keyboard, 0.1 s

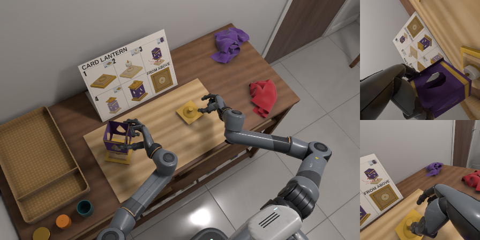R 201 1272 734, -71 67 21, 39 13 91, 29, tips 16 15 123, 26 77 125, 6 44 75, -13 40 67. L -131 1197 537, -97 17 15, -15 -1 -99, 83, tips 17 2 124, 28 -98 125, 6 -97 125, -14 -43 56. Camera 2239, 7 89 46, 100 -8 0

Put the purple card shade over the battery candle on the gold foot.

L> a1 f3 s1 x15
